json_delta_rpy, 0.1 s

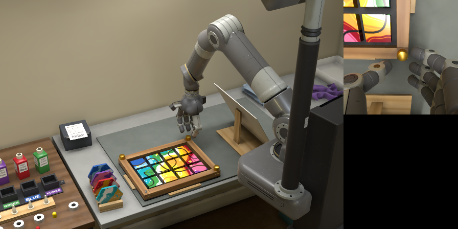R 641 -57 91, 0 1 -100, 97 -25 0, 31, tips 0 -28 176, 30 26 178, 0 26 178, -30 26 178. Base. Camera -825 1214 1363, 67 -53 -52, -63 -78 -1

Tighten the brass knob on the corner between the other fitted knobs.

{}
